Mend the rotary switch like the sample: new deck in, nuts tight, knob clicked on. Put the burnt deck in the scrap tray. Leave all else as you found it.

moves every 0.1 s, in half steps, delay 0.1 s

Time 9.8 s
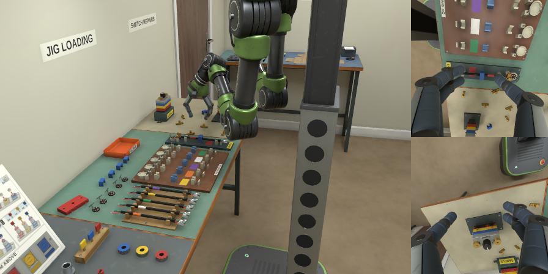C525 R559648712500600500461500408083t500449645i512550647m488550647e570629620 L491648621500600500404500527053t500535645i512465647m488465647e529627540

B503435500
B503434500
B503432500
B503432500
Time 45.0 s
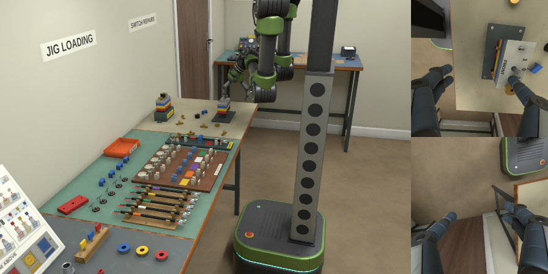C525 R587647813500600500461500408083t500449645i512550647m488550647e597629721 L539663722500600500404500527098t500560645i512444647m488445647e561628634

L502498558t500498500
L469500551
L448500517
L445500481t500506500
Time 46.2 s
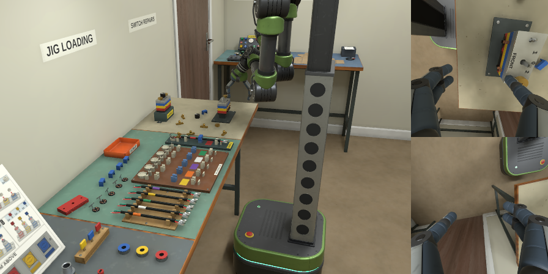C525 R587648813500600500461500408083t500449645i512550647m488550647e597629721 L542663726500600500404500527093t500554645i512444647m488445647e562628636

L433500522t500503500
L416500494t500505500
L429500480t500506500
Lt500503500
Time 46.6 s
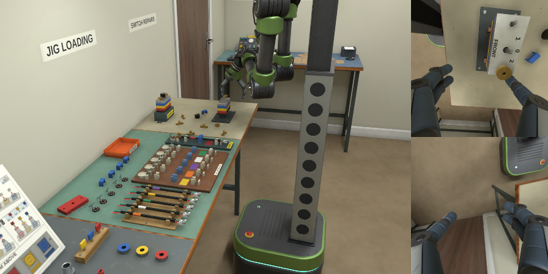C525 R587648814500600500461500408083t500449645i512550647m488550647e597629721 L533663731500600500404500528095t500556646i512444647m488445647e560626642

Lt500501500
Lt500499500
hold
hold
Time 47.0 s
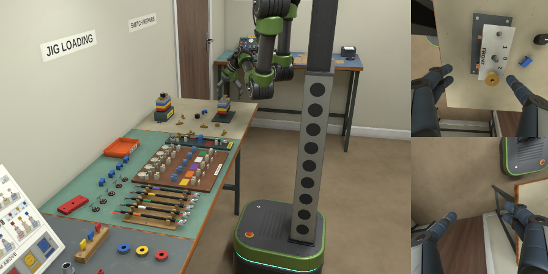C525 R587648813500600500461500408083t500449645i512550647m488550647e597629721 L529663729500600500404500527096t500558646i512444647m488445647e559627641

hold
hold
L500498496
L500498498
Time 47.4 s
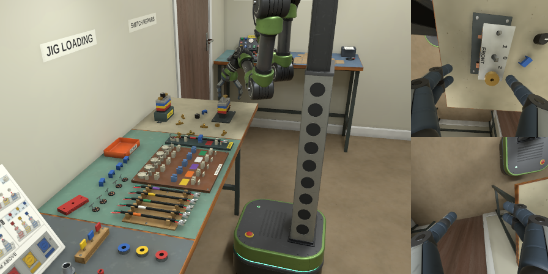C525 R586648813500600500461500408083t500449645i512550647m488550647e597629721 L529663729500600500404500527096t500557646i512444647m488445647e559627641

hold
hold
L494498500t500496500i500504500m500504500
L486496502
L478496505t500496500i500504500m500504500
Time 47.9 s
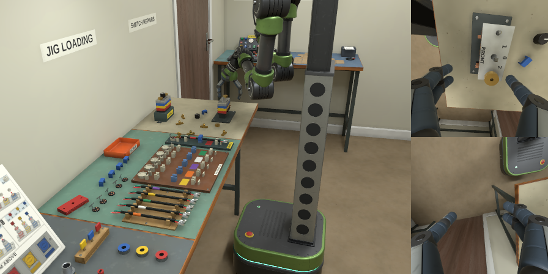C525 R587648813500600500461500408083t500449645i512550647m488550647e597629721 L529663729500600500404500527095t500557646i512445647m488445647e559627641

L476496505t500496500i500504500m500504500
L476496505t500495500i500504500m500504500
L478496503i500504500m500504500
L484496502t500495500i500505500m500504500
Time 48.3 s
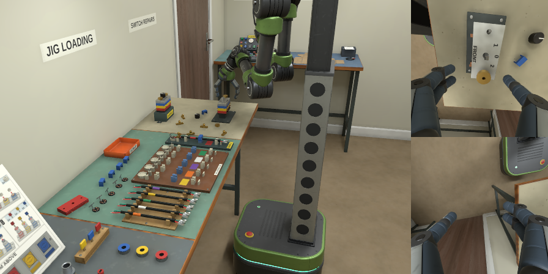C525 R587648813500600500461500408083t500449645i512550647m488550647e597629721 L525662731500600500404500527084t500551646i512450647m488450647e558626643

L492498500t500495500i500505500m500504500
Lt500495500i500505500m500504500
Lt500495500i500505500m500505500
Lt500495500i500505500m500505500
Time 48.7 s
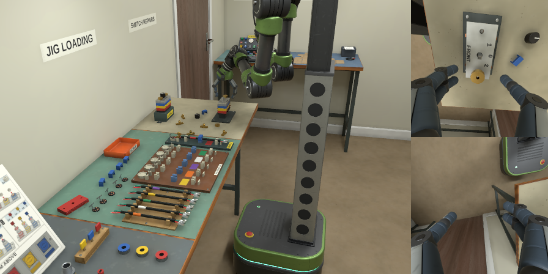C525 R587648813500600500461500408083t500449645i512550647m488550647e597629721 L523662731500600500404500527074t500546646i512455647m488454647e557626644

Lt500495500i500505500m500505500
Lt500495500i500505500m500505500
Lt500495500i500505500m500505500
Lt500495500i500505500m500505500
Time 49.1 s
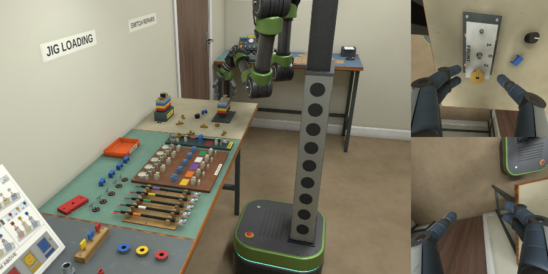C525 R587648813500600500461500408083t500449645i512550647m488550647e597629721 L523662731500600500404500527063t500540646i512460647m488460647e557626644

Lt500495500i500505500m500505500
Lt500495500i500505500m500505500
Lt500495500i500505500m500505500
Lt500495500i500505500m500505500
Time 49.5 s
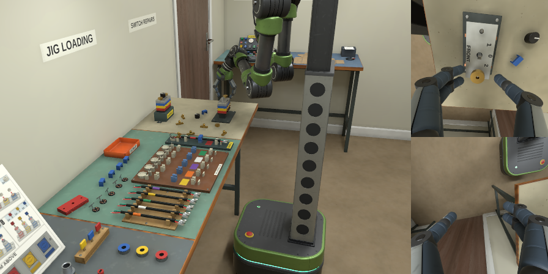C525 R587648813500600500461500408083t500449645i512550647m488550647e597629721 L523662731500600500404500527052t500535646i512466647m488465647e557626644

Lt500495500i500505500m500505500
Lt500495500i500505500m500506500
Lt500495500i500506500m500506500
Lt500494500i500506500m500506500
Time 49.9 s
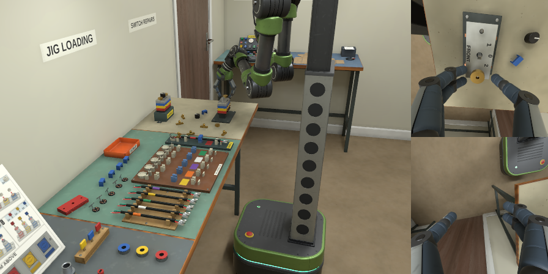C525 R587648813500600500461500408083t500449645i512550647m488550647e597629721 L523662731500600500404500527041t500529646i512471647m488471647e557626644

Lt500494500i500506500m500506500
Lt500494500i500506500m500506500
Lt500494500i500506500m500506500
Lt500494500i500506500m500506500
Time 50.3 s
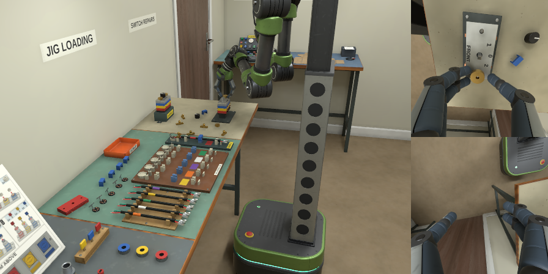C525 R587648813500600500461500408083t500449645i512550647m488550647e597629721 L523662731500600500404500527028t500522646i512478647m488477647e557626644

Lt500494500i500506500m500506500
Lt500494500i500506500m500506500
Lt500498499i500502499m500502499
Lt500496498i500504498m500504498
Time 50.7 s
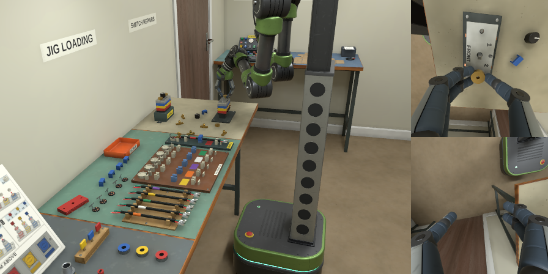C525 R587648813500600500461500408083t500449645i512550647m488550647e597629721 L523662731500600500404500527018t500517646i512482647m488482647e557626644

Lt500492496i500506497m500506497
Lt500491496i500507497m500507497
hold
Li500507498m500507498
Li500508498
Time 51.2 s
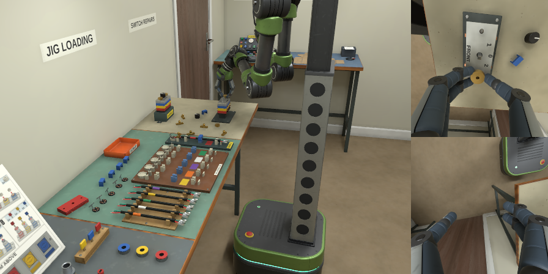C525 R587648813500600500461500408083t500449645i512550647m488550647e597629721 L523662731500600500404500527016t500516645i512483646m488483646e557626644

L502490498
L502478498
L506460500
L512442504
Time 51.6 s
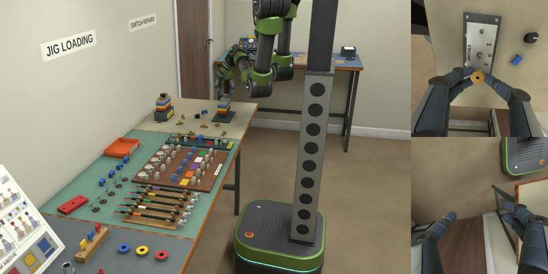C525 R587648813500600500461500408083t500449645i512550647m488550647e597629721 L523660731500600500404500527016t500516645i512483647m488483647e557626644

L532440517
L559456534
L577492548
L581536552
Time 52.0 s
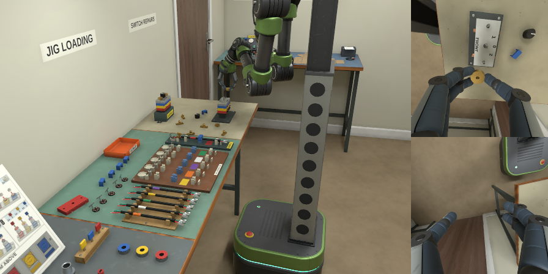C525 R587648813500600500461500408083t500449645i512550647m488550647e597629721 L529652735500600500404500527016t500516645i512483647m488483647e558625648

L573578546
L563606538
L553622529
L545628523
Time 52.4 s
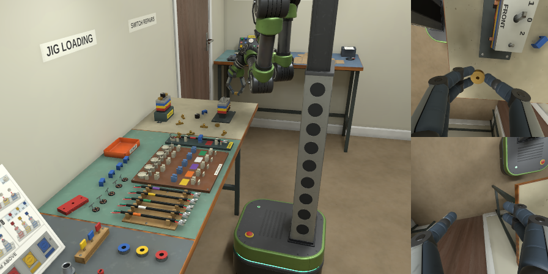C525 R587648813500600500461500408083t500449645i512550647m488550647e597629721 L540664742500600500404500527016t500516645i512483647m488483647e561623652

L532618517
L520596509
L510566504
L504542498
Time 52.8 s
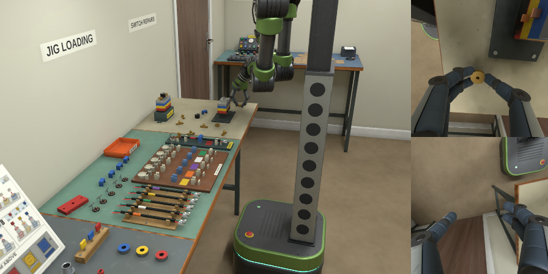C525 R587648813500600500461500408083t500449645i512550647m488550647e597629721 L545683746500600500404500527016t500516645i512483647m488483647e562622654

L502522498
hold
hold
hold
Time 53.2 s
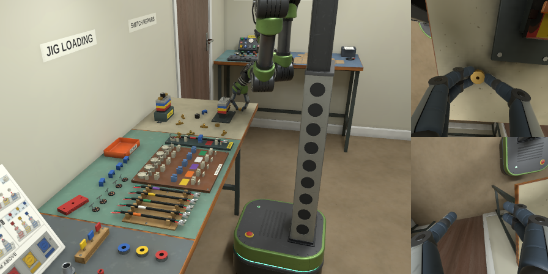C525 R587648813500600500461500408083t500449645i512550647m488550647e597629721 L545687746500600500404500527016t500516645i512483647m488483647e562622655

L500500498t500495498i500506498m500506498
Lt500498499i500502499m500502499
Lt500501500i500499500m500499500
L502500496t500502500i500498500m500497500
L502498496t500503500i500496500m500496500
L502494496t500504500i500495500m500496500
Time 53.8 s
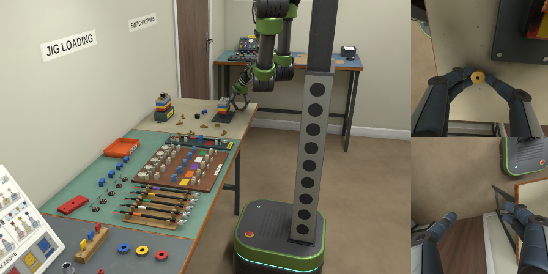C525 R587648813500600500461500408083t500449645i512550647m488550647e597629721 L545687746500600500404500527019t500518645i512481647m488481647e562622655

L502482498t500512500i500489500m500489500
L500464498t500520501i500482500m500482500
L496432492t500526501i500476500m500475500
L488404484t500521500i500480499
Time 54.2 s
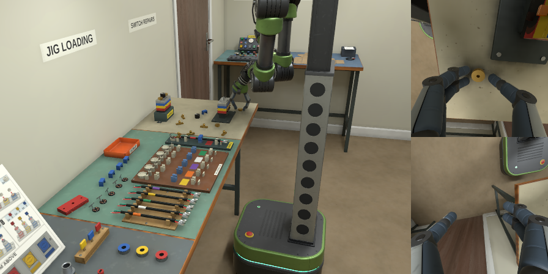C525 R587648813500600500461500408083t500449645i512550647m488550647e597629721 L545685746500600500404500527039t500528645i512472647m488472647e562622654

L477382475
L469374467
L463378461i500498500
L461388457
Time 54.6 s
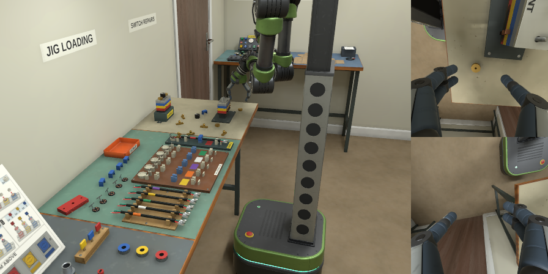C525 R587648813500600500461500408083t500449645i512550647m488550647e597629721 L542668743500600501404500527078t500548645i512453646m488453647e562623652

L461414457
L459440457
L446462443
L432472430
